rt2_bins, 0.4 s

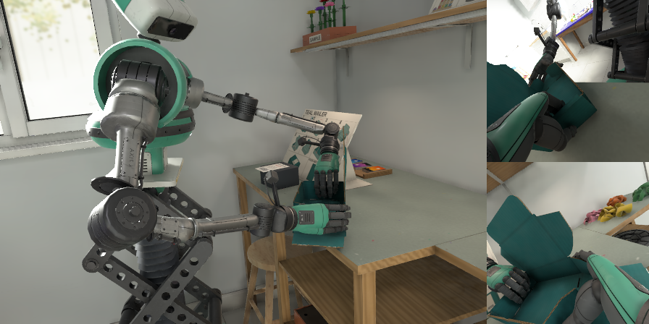R 440 -109 53, 39 85 -34, 91 -40 3, 96, tips 14 -28 114, 22 124 113, 4 122 115, -13 119 114, -29 117 93. L 511 87 29, -5 -10 -99, 47 87 -11, 3, tips 18 -39 122, 23 -57 124, 5 -56 123, -13 -56 122, -28 -58 109. Base. Camera 180 -1002 422, 7 97 -23, 99 -9 -9

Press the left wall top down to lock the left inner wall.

0 105 115 144 92 104 104 0 129 131 130 127 124 130 128 129 128 128 128 129 130 126 130 126 126 126 143 120 128 255 127 134 132 127 126 129 129 128 128 128 128 128 128 128 128 128 128 128
